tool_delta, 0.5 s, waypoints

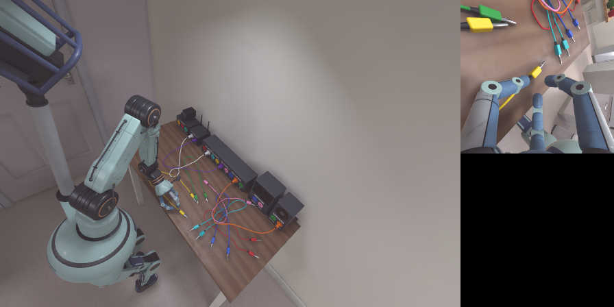R -105 1043 559, 61 64 -47, -29 -37 -88, 29, tips 0 -23 146, 19 11 146, -19 12 147. Base. Camera 1889, 13 72 68, 98 -18 0

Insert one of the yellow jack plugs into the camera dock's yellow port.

R508502535498499502499i500500500m499500500
